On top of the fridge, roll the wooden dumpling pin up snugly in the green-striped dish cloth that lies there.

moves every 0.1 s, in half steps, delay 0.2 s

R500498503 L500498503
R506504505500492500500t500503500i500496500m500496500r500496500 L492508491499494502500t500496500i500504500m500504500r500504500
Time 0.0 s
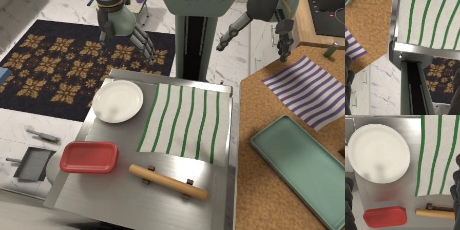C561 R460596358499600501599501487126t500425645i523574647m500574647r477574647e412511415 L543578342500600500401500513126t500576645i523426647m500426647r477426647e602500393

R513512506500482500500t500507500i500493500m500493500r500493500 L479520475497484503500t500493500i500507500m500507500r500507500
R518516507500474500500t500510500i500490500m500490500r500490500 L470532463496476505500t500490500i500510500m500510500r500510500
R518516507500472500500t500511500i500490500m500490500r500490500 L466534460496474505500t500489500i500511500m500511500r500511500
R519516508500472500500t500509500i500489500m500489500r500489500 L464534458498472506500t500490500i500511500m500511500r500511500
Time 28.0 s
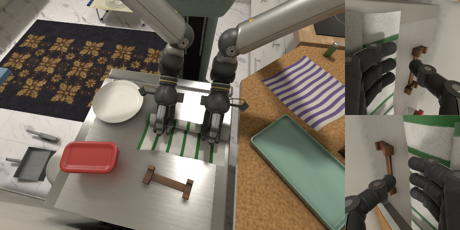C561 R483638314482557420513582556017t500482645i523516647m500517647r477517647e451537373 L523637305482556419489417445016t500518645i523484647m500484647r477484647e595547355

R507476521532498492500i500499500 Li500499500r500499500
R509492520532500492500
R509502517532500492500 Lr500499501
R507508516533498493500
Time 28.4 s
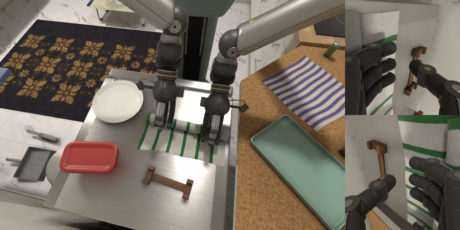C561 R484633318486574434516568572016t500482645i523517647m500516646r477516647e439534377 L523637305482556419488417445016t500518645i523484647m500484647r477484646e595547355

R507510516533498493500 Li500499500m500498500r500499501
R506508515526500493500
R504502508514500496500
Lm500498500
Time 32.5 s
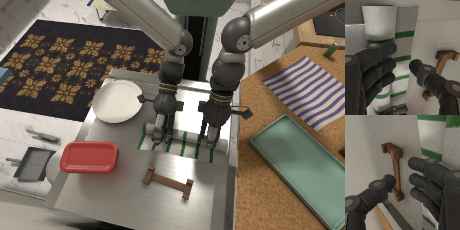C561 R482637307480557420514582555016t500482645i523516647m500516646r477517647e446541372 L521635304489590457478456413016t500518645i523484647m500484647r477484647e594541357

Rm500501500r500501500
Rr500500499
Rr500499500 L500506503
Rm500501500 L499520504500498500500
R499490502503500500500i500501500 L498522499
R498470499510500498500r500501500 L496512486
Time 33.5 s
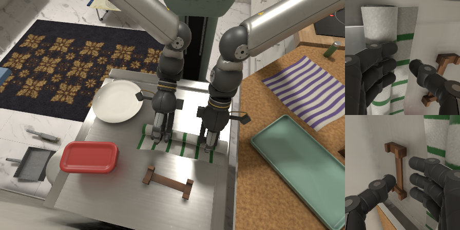C561 R481633306481562424515578560017t500482645i523517647m500517647r477516647e443537375 L520638301489590457479456413015t500518645i523485646m500485647r477485646e592543355

R500498497515498497500 L499498489478500505500i500499501
R500498497515498497500 L499496494471500507500i500498501e512502502
R500500497517500495500 L499494502468500508500
R498500496517500495500 L500494503465500508500
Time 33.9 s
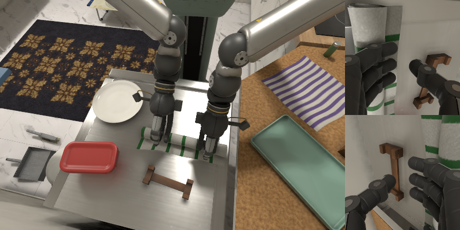C561 R481633305483572432518570569016t500482645i523516647m500516647r477516647e438536376 L519638295487585449480448417015t500518645i523485646m500485646r477485646e592545355

R498502496517500495500 L500494503465500508500
R498504496517500495500 L500496503467500509500i500499500r500498501
R498504496517500495500 L498498499471500507500m500498501
R498504496517500495500e505502497 L498500490478500505500
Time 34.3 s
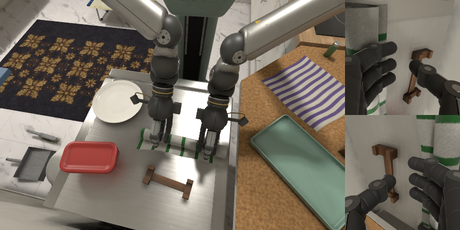C561 R481633304485580442520560578016t500482645i523516647m500516647r477516647e436537377 L519636295483570430484428432016t500518645i523484647m500484646r477485646e594545355

R498504496515500497500 L495502481486500504500
R499504494515498497500 L491504473m500498500
R500504497512498497500 L491504470
L493504474i500499500
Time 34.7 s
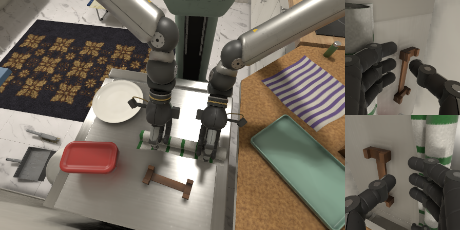C561 R480635303488587452522549584016t500482645i523516647m500516647r477516647e436537377 L518636292480557420487418445016t500518645i523484647m500484647r477484647e595548354

R500498503501500498500 L495502483r500499500e501518496
Le503514497
hold
hold
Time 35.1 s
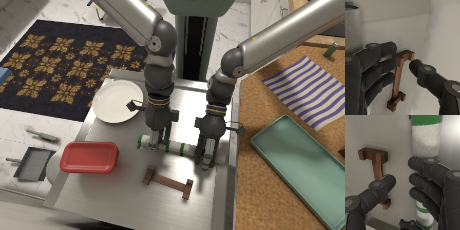C561 R480635303490590458522544587016t500482645i523516647m500516647r477516647e437538376 L517636286480556420487417445016t500518645i523484647m500484646r477484647e594550354

L499502502
R498506499
R498518496500496500500 L500502503r500499500
R499522489 L500492503m500498501r500499499
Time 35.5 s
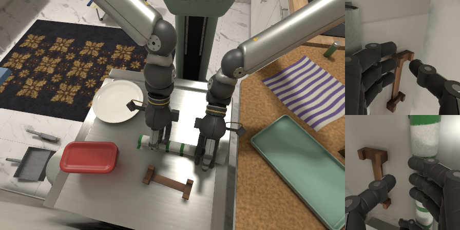C561 R480635303490590458522544587016t500482645i523516647m500516647r477516647e436538376 L517636286480556420488417445016t500518645i523483647m500484646r477484647e594551354

R495514481 L500476503i500500499
R494504472 L500466503
R492502468r500501500 L500466503i500501500m500501500
R493502471492498501500 L500470503r500501501
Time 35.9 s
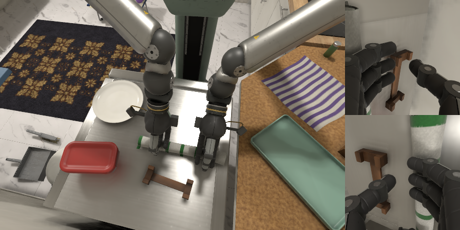C561 R480639300491590458520543588015t500482645i523515647m500515647r477515647e437541375 L517634286480556420487417445018t500518645i523483647m500483647r477484646e595550354

R494498482478500505500i500502500m500501500 L499474502
R497494495469500506500 L499484502
R499492502465500508500 L500492503
R500492503463500508500
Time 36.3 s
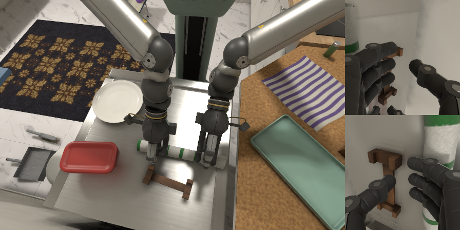C561 R479639293489587451519550584015t500482645i523515647m500515647r477515646e438542374 L517628286480556420488417445017t500518645i523484647m500483647r477484647e596547355

R500492503463500508500m500501500e491522495
R499494502464502507500
R498496499467502507500
R498498490475500506500e506526489
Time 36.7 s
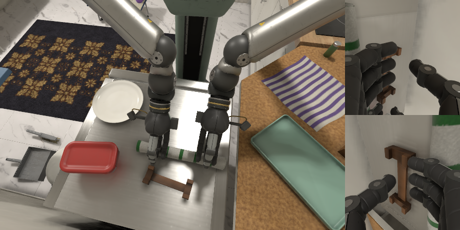C561 R478637293485570431515571569016t500482645i523516646m500516647r477516646e436543374 L517627286480556420488417445017t500518645i523484647m500483647r477484647e596546355

R494500475e491534492
R491504467e488530496
R491502470
R495498481
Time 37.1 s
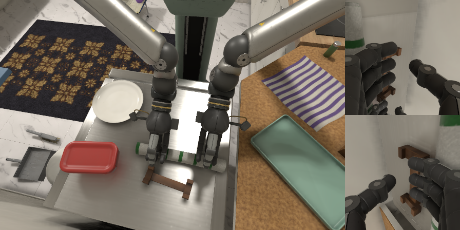C561 R478637289482557420512582555016t500482645i523516646m500516646r477516646e436549373 L517627286480556420488417445017t500518645i523484647m500483647r477484647e596546355

R498492493
R499482502
R499470502i500499500
R500464503
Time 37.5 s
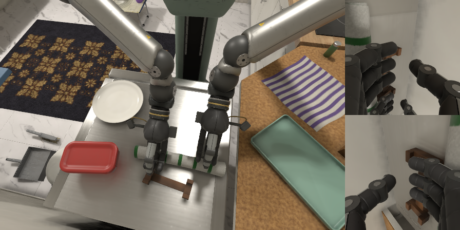C561 R476637284482557420513582555016t500482645i523517647m500516646r477516646e435550372 L517627286480556420488417445017t500518645i523484647m500483647r477484647e596546355

R500460503
R500466503
R500484503
hold
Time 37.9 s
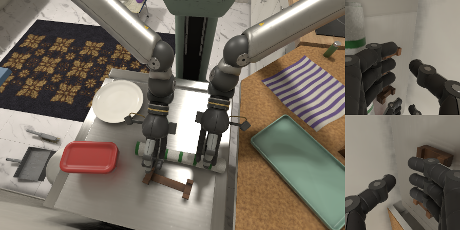C561 R476630284482557419513583555016t500482645i523516646m500516646r477516646e434547374 L517627286480556420488417445017t500518645i523484647m500483647r477484647e596546355

hold
hold
R497484523510500498500t500497500i500504500m500503500r500503500 L510484513511500496500t500502500i500497500m500498500r500497500
R495468545521500496500t500493500i500507500m500506500r500507500 L521468525521500493500t500506500i500494500m500495500r500494500
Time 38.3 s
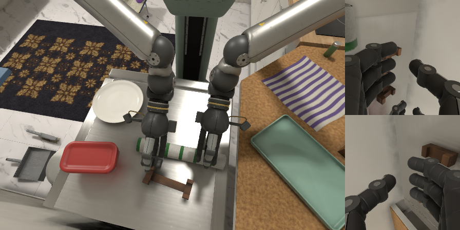C561 R476628284482557419513582555016t500482645i523516646m500516646r477516646e434546374 L517627286480556420488417445017t500518645i523484647m500483647r477484647e596546355

R493458556525500494500t500490500i500510500m500509500r500510500 L527460530525498494500t500509500i500491500m500491500r500491500e515462517
R492458561528500494500t500488500i500511500m500511500r500511500 L529460531528498494500t500511500i500489500m500489500r500489500
R491458559531500494500t500488500i500512500m500512500r500512500 L526462528528498494500t500512500i500488500m500488500r500488500
R491460559531500494500t500487500i500512500m500513500r500512500e480464528 L526464528529498493500t500513500i500488500m500488500r500488500
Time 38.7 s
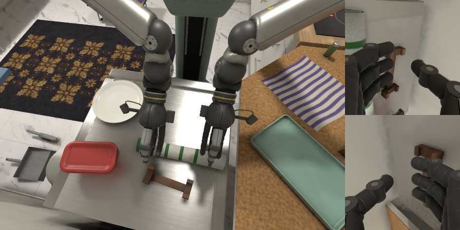C561 R475623292484566427515575565026t500477645i523521646m500521646r477521647e429540378 L521622290482566427485425435025t500522645i523480647m500480647r477480647e599541358

R492460558529500493500t500487500i500513500m500512500r500512500 L527462527529500493500t500513500i500488500m500488500r500488500
R492460558529500493500t500487500i500512500m500512500r500512500 L527462527526500493500t500513500i500488500m500488500r500488500
R493464553528500494500t500487500i500513500m500512500r500512500 L524464527526498493500t500513500i500487500m500488500r500487500
R494468546524500496500t500487500i500512500m500513500r500513500e498472519 L523466526525498494500t500513500i500487500m500488500r500487500
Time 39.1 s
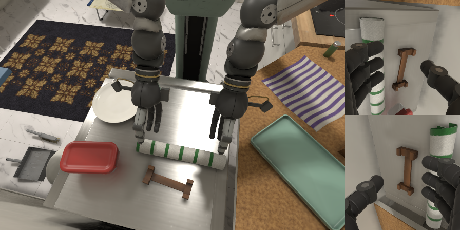C561 R473614305488581443518558579053t500464645i523535647m500535647r477535647e424532384 L527615296486581443482441421051t500535645i523466647m500466647r477466647e603534362

R496482527514500498500t500487500i500512500m500513500r500513500e504480511 L513478516515498497500t500513500i500487500m500488500r500488500
R500492510506500499500t500487500i500512500m500512500r500512500e505492504 Lt500513499i500488499m500487499r500488499
Rt500487500i500512500m500512500r500512500 L502500501t500513499i500488499m500487499r500488499
Rt500487500i500512500m500512500r500512500 Lt500513499i500488499m500488499r500488499
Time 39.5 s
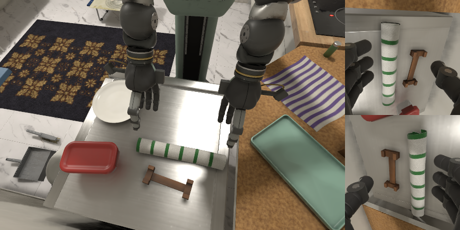C561 R472608314491590457520544587081t500450645i523549647m500549647r477549647e422527389 L531608301490590457481455412079t500549645i523451647m500452647r477451647e603530365

Rt500486500i500512500m500512500r500512500 L500498503t500512500i500488500m500488500r500488500
Rt500488500i500511500m500511500r500511500 Lt500513500i500488500m500489500r500488500
Rt500488500i500510500m500509500r500509500 Lt500513500i500494501m500489500r500492501
Rm500506500r500506500 Li500493500r500493500
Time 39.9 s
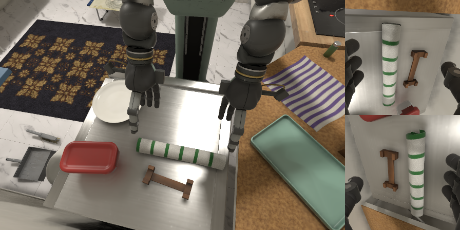C561 R472608314491590457520544588110t500436645i523564647m500564647r477564647e422527389 L531608301490590457481456412108t500563645i523437646m500437647r477437647e603530365

Ri500503500 Lt500505500
Lt500502500
hold
Rt500501500
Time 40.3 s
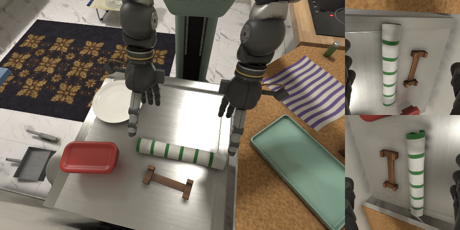C561 R472608314491590457520544588126t500424645i523574647m500574647r477574647e422527389 L531608301490590457481456412126t500575645i523427646m500426647r477427647e603530365

hold
R500498503
hold
hold
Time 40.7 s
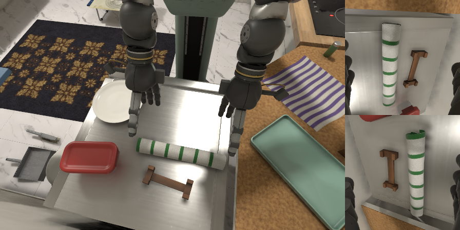C561 R472608314491590457520544588126t500425646i523574647m500574647r477574647e422527389 L531608301490590457481456412126t500576645i523426646m500426647r477426647e603530365

hold
hold
hold
hold
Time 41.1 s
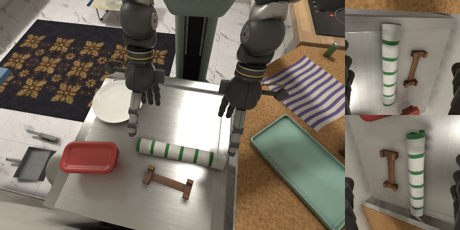C561 R472608314491590457520544588126t500425645i523574647m500574647r477574647e423527389 L531608301490590457481456412126t500576645i523426646m500426647r477426647e603530365

done
